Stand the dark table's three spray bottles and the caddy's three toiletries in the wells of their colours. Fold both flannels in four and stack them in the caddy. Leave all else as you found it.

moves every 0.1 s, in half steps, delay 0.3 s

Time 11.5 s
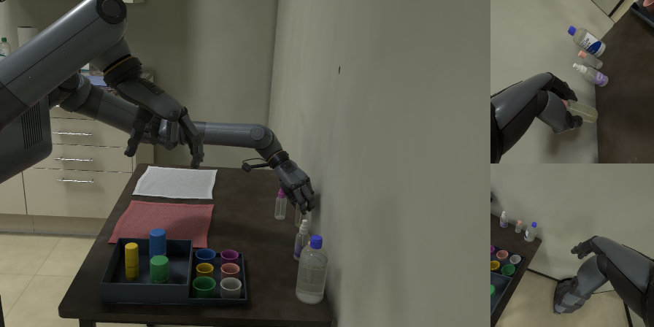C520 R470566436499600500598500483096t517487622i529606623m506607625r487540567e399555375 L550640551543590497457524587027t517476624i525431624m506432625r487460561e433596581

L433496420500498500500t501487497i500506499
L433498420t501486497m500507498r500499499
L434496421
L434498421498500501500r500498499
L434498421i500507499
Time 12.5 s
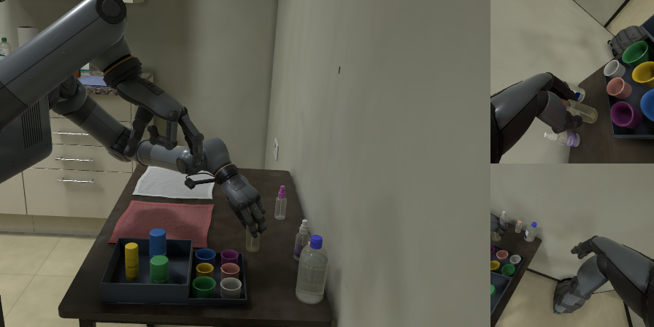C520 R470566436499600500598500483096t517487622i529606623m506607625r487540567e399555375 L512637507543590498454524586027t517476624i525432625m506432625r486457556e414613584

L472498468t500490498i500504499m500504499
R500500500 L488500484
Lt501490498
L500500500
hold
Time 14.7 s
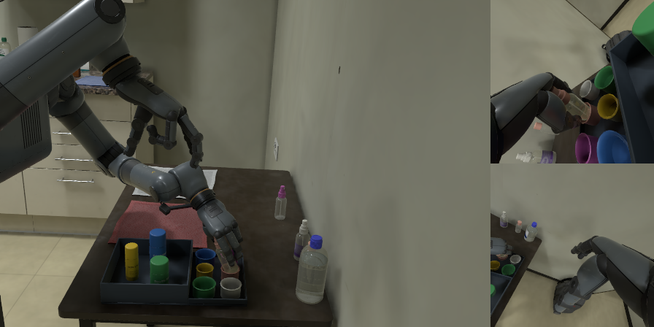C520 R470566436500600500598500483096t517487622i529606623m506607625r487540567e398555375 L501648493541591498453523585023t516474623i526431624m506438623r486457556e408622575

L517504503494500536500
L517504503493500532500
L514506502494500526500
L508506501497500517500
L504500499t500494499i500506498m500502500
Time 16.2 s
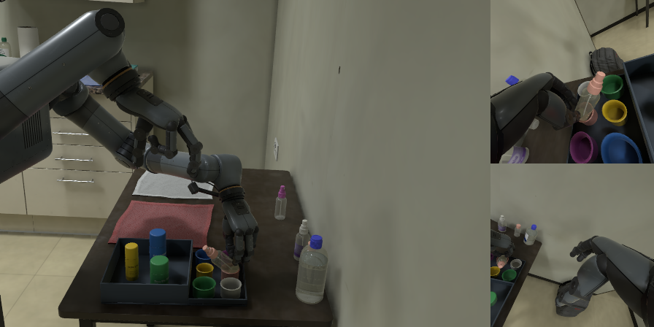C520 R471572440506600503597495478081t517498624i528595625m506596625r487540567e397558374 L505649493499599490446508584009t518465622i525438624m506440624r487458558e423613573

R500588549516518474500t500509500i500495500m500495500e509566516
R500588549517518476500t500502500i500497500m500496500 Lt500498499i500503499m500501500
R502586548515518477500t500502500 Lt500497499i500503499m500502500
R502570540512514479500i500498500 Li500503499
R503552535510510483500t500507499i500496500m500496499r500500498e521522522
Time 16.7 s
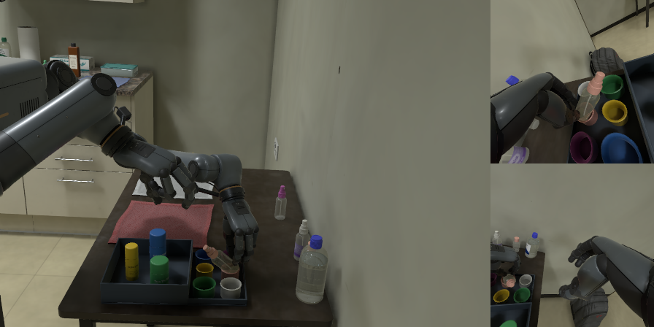C520 R472596454531594515589477460050t517513624i526579625m506579625r487540567e398573376 L505648493499599490446508584006t517464623i525439625m506442624r487458558e423613572

R502544533508510487500t500500499i500499500m500499500r500500501e553450519
R505544531509510489500t500501500i500501500m500501500r500500501e581386531 Lr500501501
R511546529509510489500t500498500r500500501e590370554
R514550530507510490500e587396581 Lr500501502e502500499
R517552534507510490500e580436598
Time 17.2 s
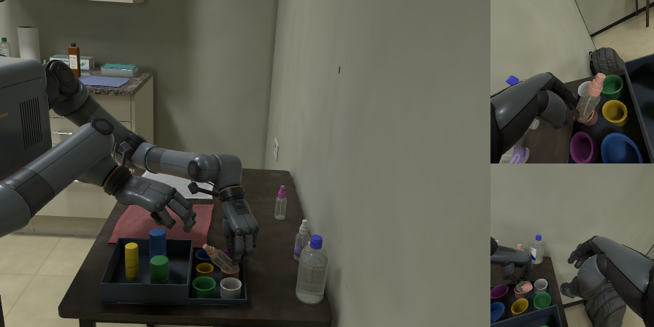C520 R473613464548586520579469447043t517517624i526576625m506576624r487540566e405579383 L505648493499599490446508584004t517462622i525440624m506444624r487458558e423613572

R525556541508512487500e569468611 Lt500498500
R527550542506510488500e553492602 Lr500500501
R523536533504506492500e533506570 Li500503500
R514522520505504497500e515508538 Lm500501500
R504510509e508504519 Lt501498499i500504499
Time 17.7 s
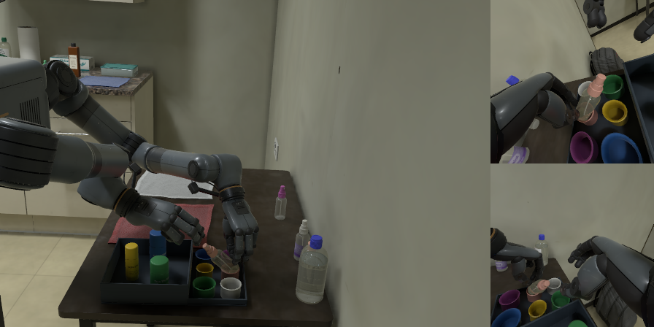C520 R479628475561576522568463437046t517515623i526578625m506578624r487540567e428556405 L505648493499599490446508584003t517462622i525440624m506444624r487459560e423613572

hold
Lm500501500
hold
R501502502500502500500
R507510510498508501500e512502531
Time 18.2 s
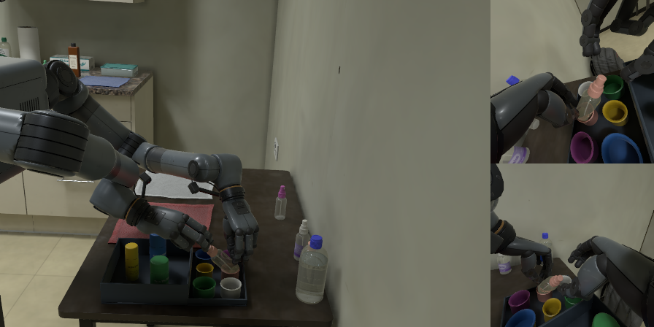C520 R482633480565572522564462433046t517515623i526578625m506578624r487540567e432557416 L505648494499599490446508584001t517461622i525442624m506445624r487459561e423613572

R517520520498514501500e518502556
R525528529498516501500e514510568 Lt501498500e498504494
R528534529498516501500e512516565
R528536522498510501500e507512559
R526534513e503506549
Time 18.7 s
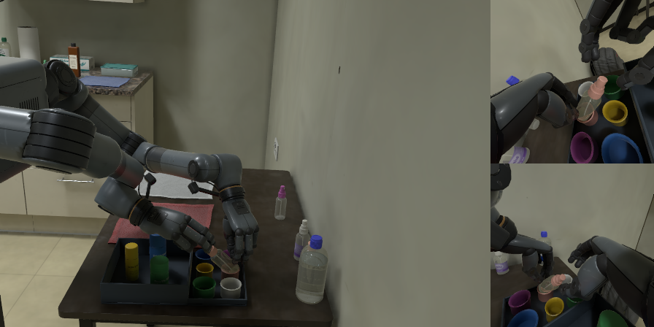C520 R484636482566573518560462430046t517515623i526578625m506578624r487540567e434557422 L505648493499599490446508584000t517460622i525442624m506446624r487459561e423613572

R524528510e502498538
R517520507e501496529
R507510503
hold
hold
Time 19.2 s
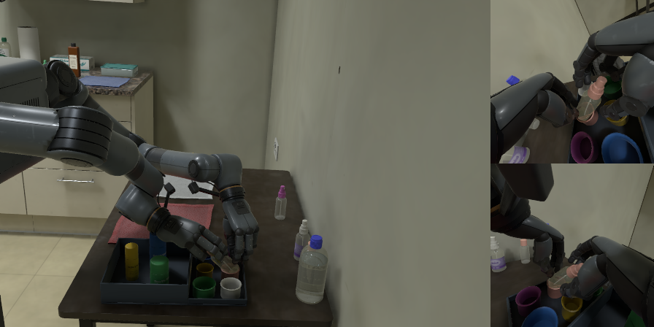C520 R492645487567573512555462426046t517515623i526578625m506578624r487540567e436560438 L505648494499599490446508584000t517460622i525442624m506446624r487459561e423614572

hold
R500500500t500505500i500495500m500496500
R500500503m500495500
Rt500505500i500495500m500495500
Rt500504500i500495500m500495500
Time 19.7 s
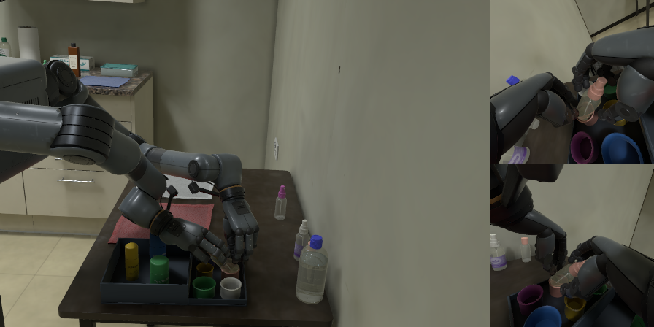C520 R493646488567573512555462426046t517515623i526578625m506578624r487540567e436560440 L505648494499599490446508584000t517460622i524442624m506446624r487459561e423614572

R499500498t500504500i500495500m500495500
Ri500495500m500495500
Rt500504500i500495500m500495500
Rt500501500i500499500m500495500
Rt500499500m500495500
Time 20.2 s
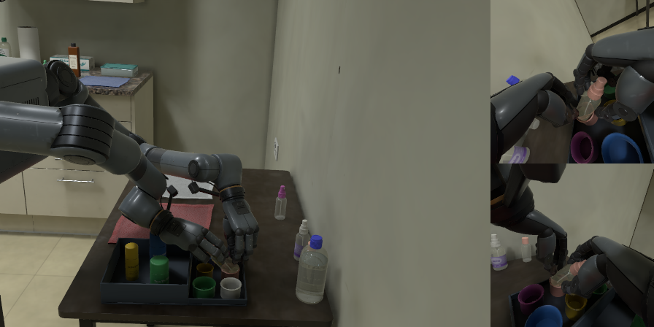C520 R493646488567573512555462426034t517521623i526571625m506572624r487540567e436560440 L505648494499599490446508584000t517460622i524442624m506446624r487459561e423614572

Rt500503499i500497499m500499499
Rt500508499i500494499m500499499r500500498
Rt501511498i499494499m500498499r500500497
Rm500497499 L500500500
Rt501510498i499493499m500496499r500500497 L510490503t500505501i500497501m500495501r500500502
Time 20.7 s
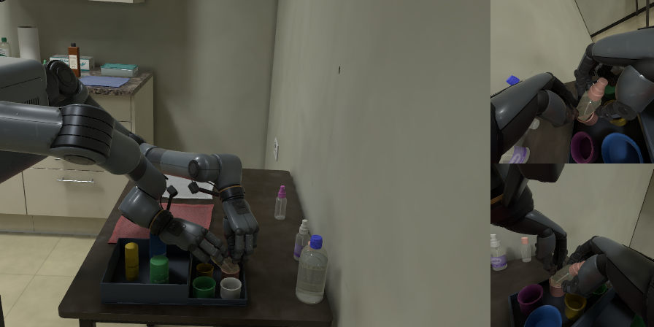C520 R493646488567573512555462426029t517522624i525569625m506566625r487540567e436560440 L505648494499599490446508584000t517460622i524442624m506446624r487459561e423614572

Rr500500497 L523474508t500516502i501487501m500484501r500501504
L542450521502498499500t500524502i502482501m500479501r500501505
R500498500500500503500r500500497 L555436537502494499500t500521501i502483500m500481500r500501504
R500492500499500508500 L552444559501482502500
R500486500496500515500 L542458580502470503500
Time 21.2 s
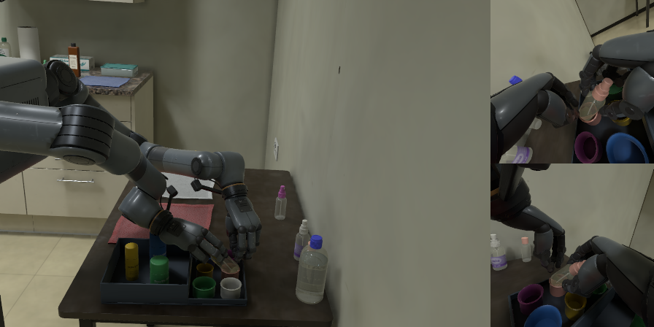C520 R493646488567573512555462426026t517524623i525568625m506566624r487540563e436560440 L507646494499599490446508584008t517464623i525439625m506441624r487459562e425612572

R504482502493500525500r500501497 L534470589504464502500
R511484505490500531500 L530474591504462499500
R516486506490500534500 L530478594504462499500
R519488506491498536500 L530482597504464502500
R521490505493498535500t501511498i499492498r500502499 L531486598504464502500
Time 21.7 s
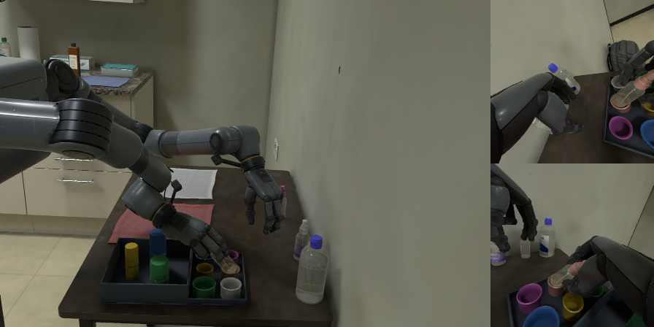C520 R493644488558581509559466427026t517524623i525568625m506566624r487540559e436557438 L520633512500600492430506571046t517485624i526422625m506422624r487460566e428606576

R523492505492500533500t501513497m500495498 L530490601504462502500
R523494505490500534500i499491497 L527494604504462502500
R523498508491500536500t502513497 L526496606506464501500
R523500508490500534500 L525500605506466501500
R521502505492498530500t502512498i499493499m500496499 L525502605504466502500
